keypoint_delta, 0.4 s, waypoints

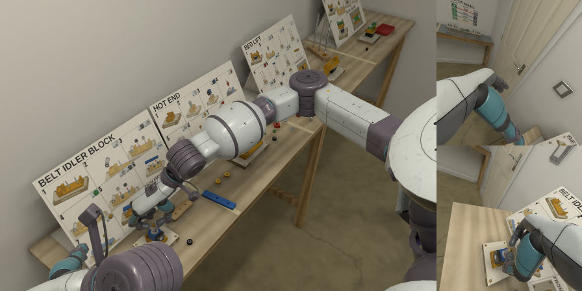R -188 930 717, 1 100 2, -97 2 -25, 6, tips 24 40 133, 26 78 135, 9 54 92. L -287 593 347, -42 61 67, 74 -19 64, 119, tips 21 14 152, 30 -130 154, 6 -130 154. Base. Camera 1017, 0 65 76, 100 0 0

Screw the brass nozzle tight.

R499498502491501508505500483t500500500i500499500m499500500 L500500501 B500500500
